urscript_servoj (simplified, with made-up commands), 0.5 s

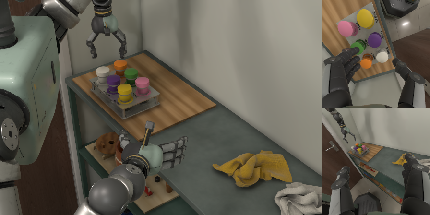R joints 14 40 0 140 -72 10 166, 386 -43 318, 15 94 -30, 97 -19 -13, 126, tips 0 -75 145, 23 74 147, 0 74 147, -23 74 147. L joints 132 24 96 123 52 19 129, 180 593 200, 3 -4 -100, -98 -18 -3, 79, tips 0 49 145, 23 -47 147, 0 -47 147, -23 -47 147. Torso joints 807. Base. Camera 481 -1030 1122, -6 81 -58, 100 6 -2
right: servoj([0.2454, 0.6896, 0.0064, 2.4501, -1.2555, 0.1717, 2.9044])
right: rq_move(0)
right: set_thumb([0.000, -0.075, 0.145])
right: set_index([0.023, 0.074, 0.147])
right: set_middle([0.000, 0.074, 0.147])
right: set_ring([-0.023, 0.074, 0.147])
left: servoj([2.2974, 0.4165, 1.6784, 2.1544, 0.9023, 0.3359, 2.2569])
left: rq_move(95)
left: set_thumb([0.000, 0.049, 0.145])
left: set_index([0.023, -0.047, 0.147])
left: set_middle([0.000, -0.047, 0.147])
left: set_ring([-0.023, -0.047, 0.147])
set_torso([0.807])
set_base([0.000, 0.000, 0.0000])

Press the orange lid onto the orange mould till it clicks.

halt
